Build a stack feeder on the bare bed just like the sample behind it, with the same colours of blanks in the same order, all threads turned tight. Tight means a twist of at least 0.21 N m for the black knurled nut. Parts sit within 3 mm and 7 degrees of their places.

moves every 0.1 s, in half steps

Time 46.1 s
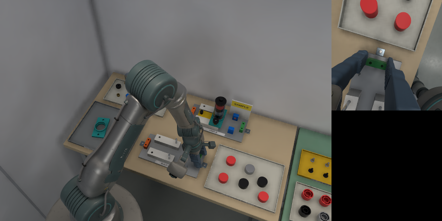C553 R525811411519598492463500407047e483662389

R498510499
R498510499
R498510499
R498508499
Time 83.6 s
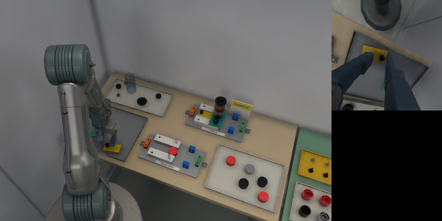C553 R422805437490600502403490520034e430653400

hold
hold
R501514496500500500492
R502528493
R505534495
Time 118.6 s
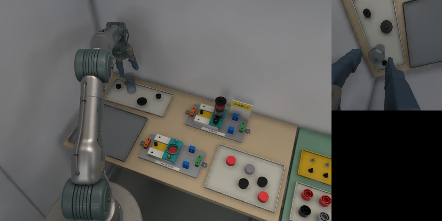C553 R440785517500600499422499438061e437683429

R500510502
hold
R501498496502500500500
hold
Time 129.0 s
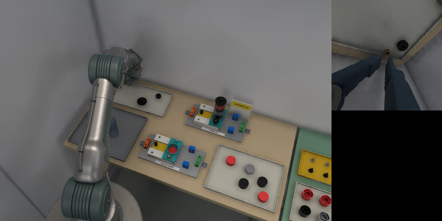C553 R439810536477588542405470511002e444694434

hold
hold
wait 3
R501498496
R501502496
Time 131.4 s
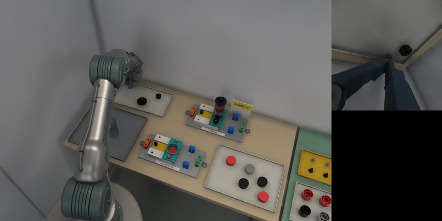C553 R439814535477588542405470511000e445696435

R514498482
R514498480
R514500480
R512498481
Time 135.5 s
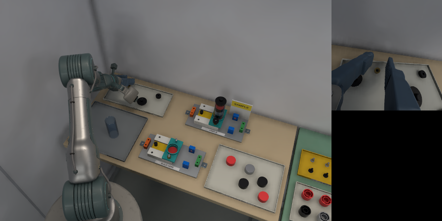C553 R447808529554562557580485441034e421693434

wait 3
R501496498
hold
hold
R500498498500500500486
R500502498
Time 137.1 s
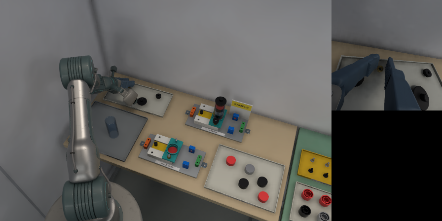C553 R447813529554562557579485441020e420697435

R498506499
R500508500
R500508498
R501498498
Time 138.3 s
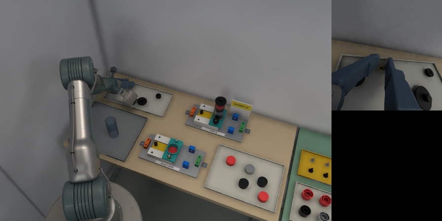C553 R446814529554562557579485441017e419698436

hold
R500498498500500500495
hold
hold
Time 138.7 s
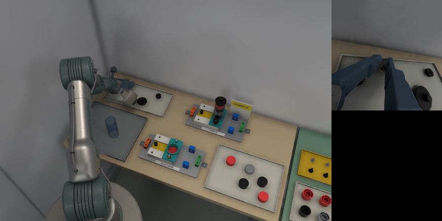C553 R446814529554562557579485441015e419698436

R501484496
R504462493
R514444480502504500500
R525442461500508500500
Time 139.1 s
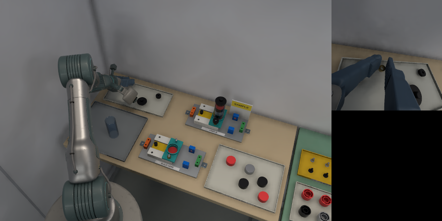C553 R447809528555561557579485441015e420693434

R544448436500510500500
R559454413500512500500
R571462396500514500500
R576470389500516500500
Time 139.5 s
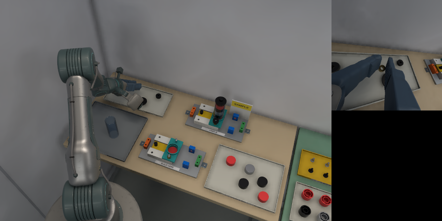C553 R457800513558561553575485435015e425680427

R577476386500518500500
R579478384500520500500
R579480384498520499500
R579482384498518499500
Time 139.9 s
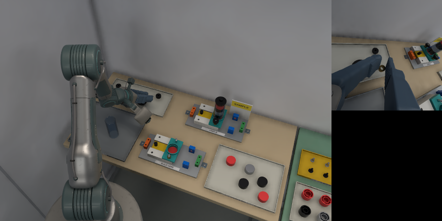C553 R473796490564562546566486427015e432670419

R577486386500518498500
R579486384500520500500
R579488384500520500500
R579488384500518498500
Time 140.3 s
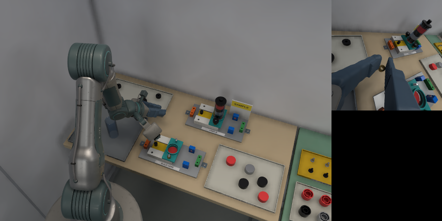C553 R490793465569562537556486418015e440663413

R575492387500516498500
R574494389500516498500
R564500402500514500500
R553506421500510500500
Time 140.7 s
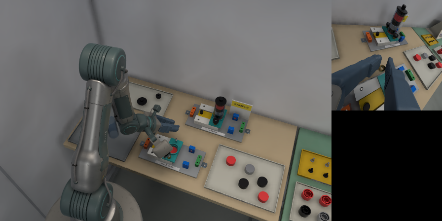C553 R504793444573562531548486414015e450660407

R534516446
R517524469498504499500
R507520488
R501510496
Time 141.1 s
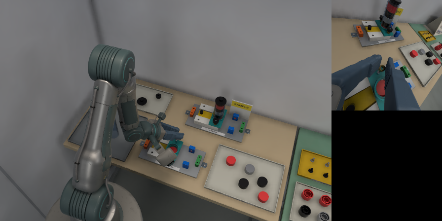C553 R507797439574562528546485413015e456663409

hold
hold
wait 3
R500498500
R498498500
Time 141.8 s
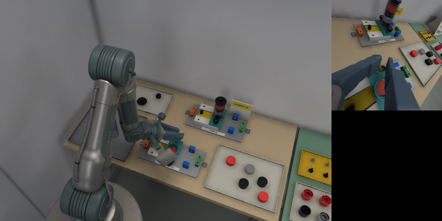C553 R507797439574562528546485413015e456663409

hold
hold
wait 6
R499500496
R497502495
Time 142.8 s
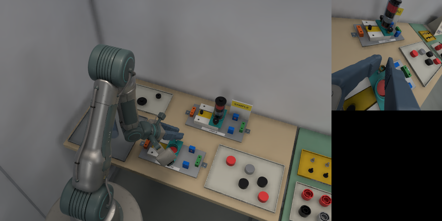C553 R507797439574562528546485413015e455663409

R494506493500500498500
R495506495
R497506497
R500504498
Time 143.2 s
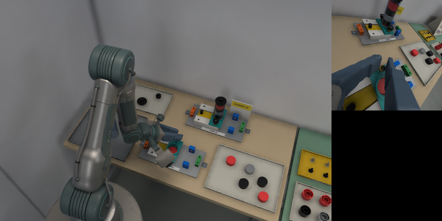C553 R506799438574561528546484413015e455665411

R501504498
R501504498
R500506498
R500508498
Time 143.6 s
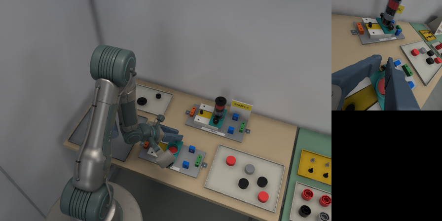C553 R506800438574561528546484413015e456666412

R500510498
R500508498
R500508498
R500508498
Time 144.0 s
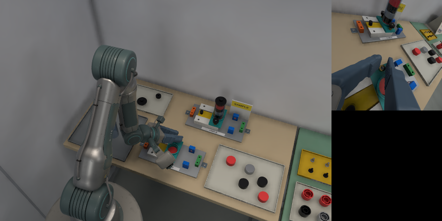C553 R506802439574561528546484413015e456668414

R500508498
R500508498
R500508498
hold
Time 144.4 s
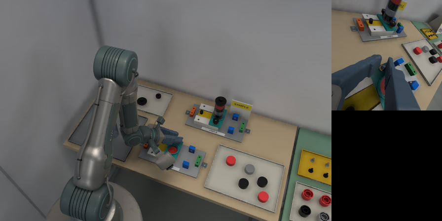C553 R506804439574561528546484413015e457670416

hold
hold
R499498496500500500510
R500498498500500500505
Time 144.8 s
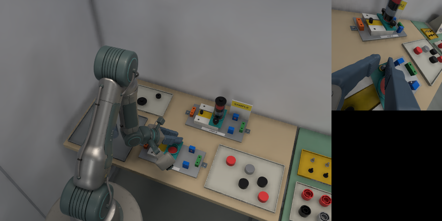C553 R506805438574561528546484413024e457671416

hold
hold
hold
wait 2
R501494496
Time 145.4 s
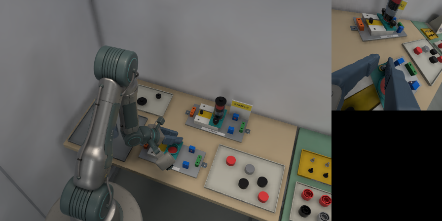C553 R506805439574561528546484413020e457671416

R501486496
R501470496
R498458499502502501500
R488458509503504503500
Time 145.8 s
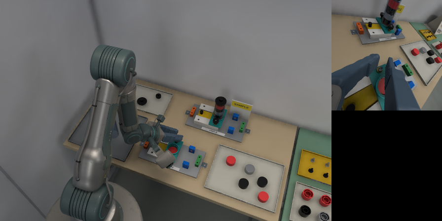C553 R506799438574561528546485412020e456666412

R475466525504506507500
R456478548503508512500
R440488564504512516516
R424496583505516521500
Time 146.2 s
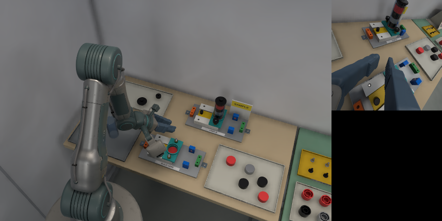C553 R499795447571566525541490410020e448661409

R415498591507520527500
R410502596508522531500
R410504594506522533500
R410506594504522534500
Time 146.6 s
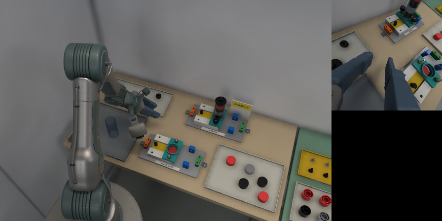C553 R479796468559579517526502403036e438661411

R410506594505522536500
R410508594503522536500
R410508596501520537500
R410510594499520537500
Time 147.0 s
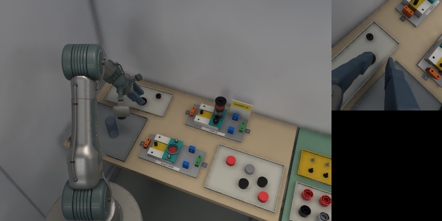C553 R460798488540591510510507401036e434667417

R410512594497520540500
R409514592497518538500
R411514592496516536500
R413518589496514534500
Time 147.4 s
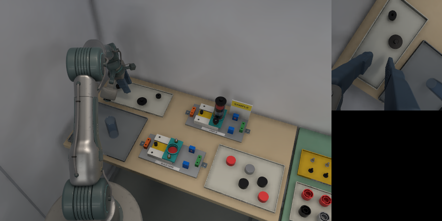C553 R442800508518598504495505400036e432679427

R418522584496512532500
R433528570496508526500
R453532551498506519500
R476536527499504513500
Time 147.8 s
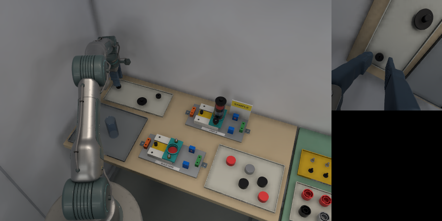C553 R429806522502600500489501401036e430696436

R492534508
R501522498501502504500
hold
hold
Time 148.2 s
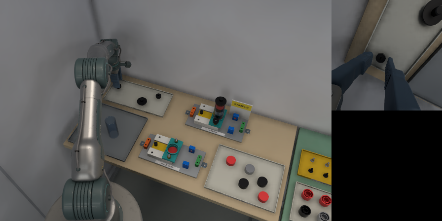C553 R428810522500600500488500401036e431701438

R501496498
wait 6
R501496496
hold
R501496496
hold
hold
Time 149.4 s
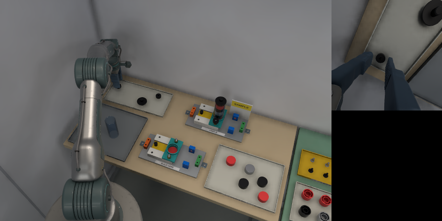C553 R428810522500600500488500401036e431700438

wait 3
R501498498
R501502496
R499508496
R500510498
R500508498
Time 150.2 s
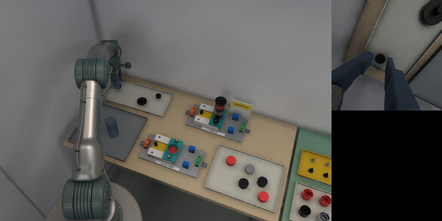C553 R428812522500600500488500401036e431701438

R501508498
R501508498
R500508498
R500506500
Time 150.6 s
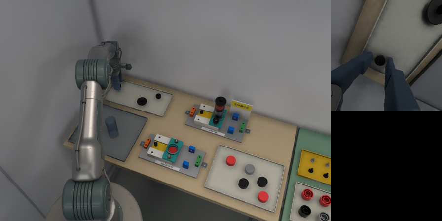C553 R428814522500600500488500401036e431703439

R500506498
R501508498
R502508500
R502508500
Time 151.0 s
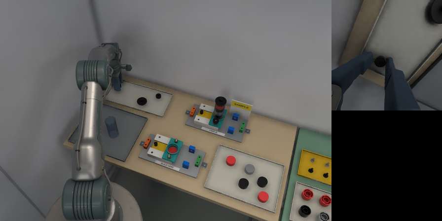C553 R428816523500600500488500401036e431705439

R500508500
R500508498
R501496498
hold
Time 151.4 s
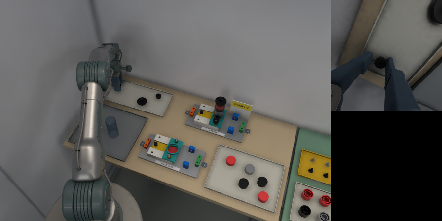C553 R428817523500600500488500401036e431706440

hold
R499496496
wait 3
R501496498500500500464
hold
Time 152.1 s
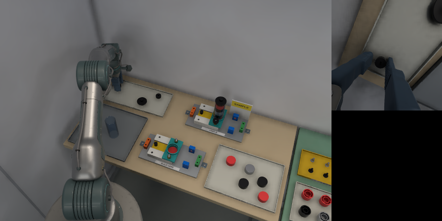C553 R428817523500600500488500401036e431705440

hold
hold
hold
hold
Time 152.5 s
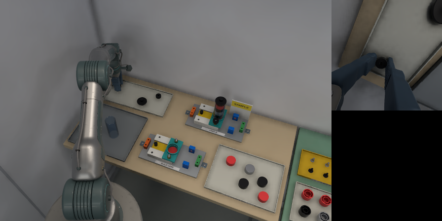C553 R428817523500600500488500401027e431705440

R499490496
R502470493
R509450485
R527440467
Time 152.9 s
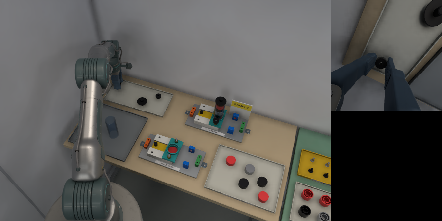C553 R429811522500600501488501401027e431701438

R546444443
R567452420
R579460404
R585468395
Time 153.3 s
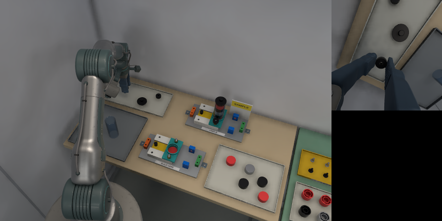C553 R443802506500600501488501401027e437683429

R589474392
R590478389
R591480391
R591482391
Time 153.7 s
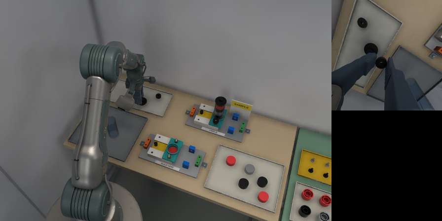C553 R458799487500600501488501401027e446669417

R591484391
R590484389
R590486389
R591488391
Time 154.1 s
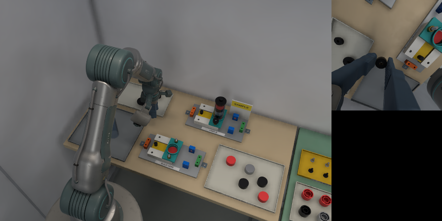C553 R478796462500600501488501401027e455660405

R591490391
R589492394
R584498399
R572504414
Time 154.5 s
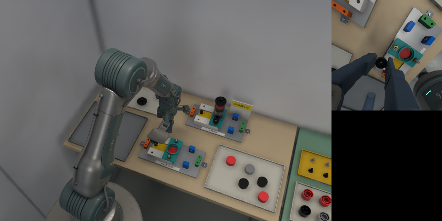C553 R496795442499600501488501401027e464655394

R554510435
R532520461
R516524482
R504516493
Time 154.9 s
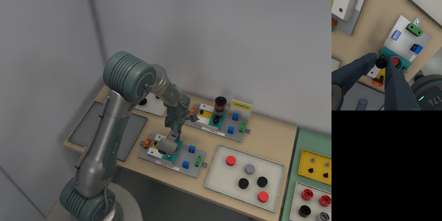C553 R502799435500600500488500401027e470656392

R500504498
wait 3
R500498498
hold
R498500499
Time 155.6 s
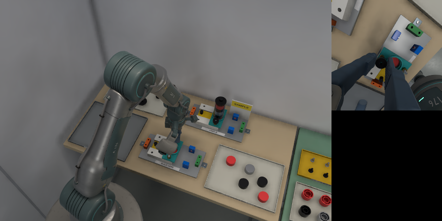C553 R502800435500600500488500401027e470656392

hold
hold
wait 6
R500500500
R500504500
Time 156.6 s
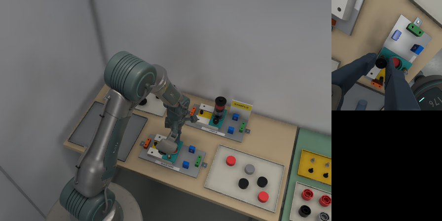C553 R502800435500600500488500401027e470656392

R500506498
R500508498
R500508498
R500508498
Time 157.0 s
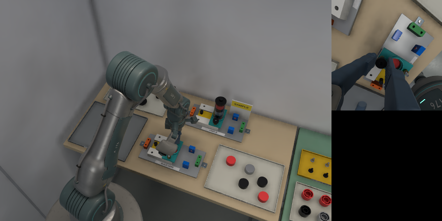C553 R502802435500600500488500401027e471657393

R500508498
R500508498
R500510498
R500508498
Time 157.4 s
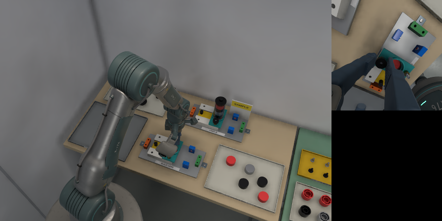C553 R502804435500600500488500401027e472658395

R500498498
hold
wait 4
R500498498500504500500
R496498499500532500500
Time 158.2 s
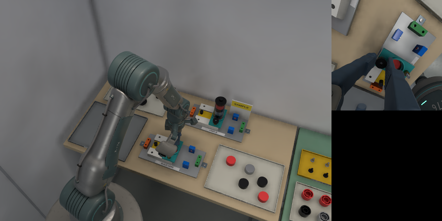C553 R502804435500600500486500401027e472658395

R492498500500566500500
R490498502500594500500
R489498505500608500500
R489498507500614500500
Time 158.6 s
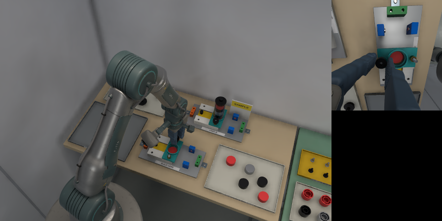C553 R500804436501600499428500431027e471658395

R492498510500616500500
R495498512502618500500
R497498511502618500500
R499498513502618500500
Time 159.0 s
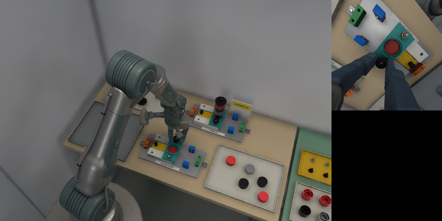C553 R499804438500600499400500506027e470659397

R503498512501616498500
R505498511501616498500
R507498511500618498500
R510498508500618498500
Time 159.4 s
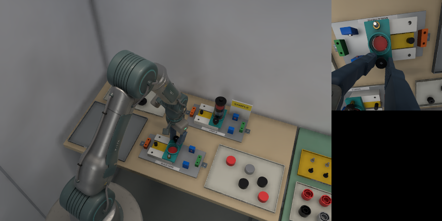C553 R500804441499600499437500578027e471660398

R512498505499616496500
R513498503499616496500
R513498501499616496500
R514498497499616496500
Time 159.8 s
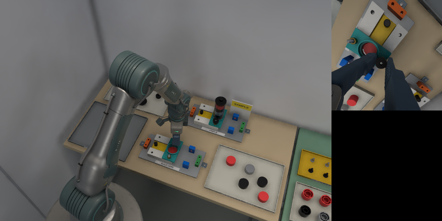C553 R502804442499600500504500600027e472661398

R513498495499616496500
R511498493497618497500
R510498491498618499500
R507498488498616499500
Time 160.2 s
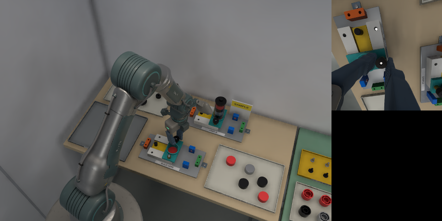C553 R504804440500600500576500565027e473661397

R505498486500616498500
R503498487500612498500
R501498487498604499500
R500498490498586499500
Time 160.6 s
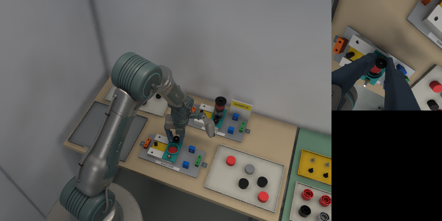C553 R505804438500600500599500485027e474660396

R498498492498568500510
R499498494500540500508
hold
hold
